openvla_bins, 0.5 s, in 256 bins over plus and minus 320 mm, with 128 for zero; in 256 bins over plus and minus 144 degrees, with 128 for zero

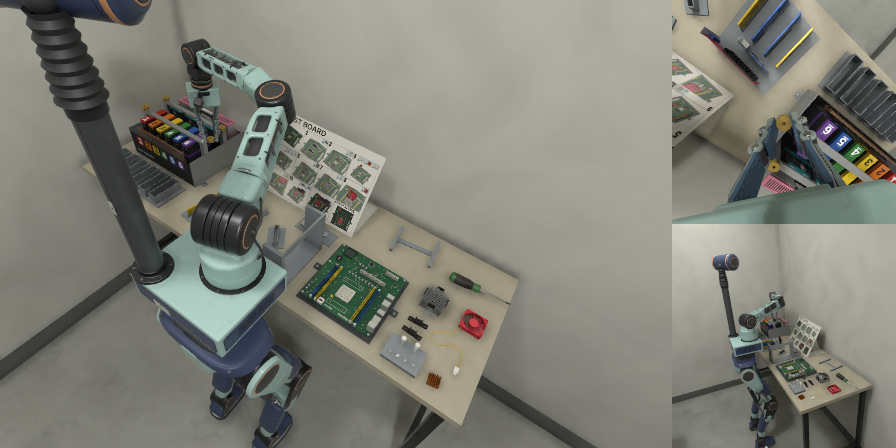R -432 -304 1307, -10 69 72, -94 17 -30, 24. Base. Camera 1009, 11 -67 -73

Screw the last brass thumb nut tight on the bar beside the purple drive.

113 121 136 128 124 124 30 128 128 128
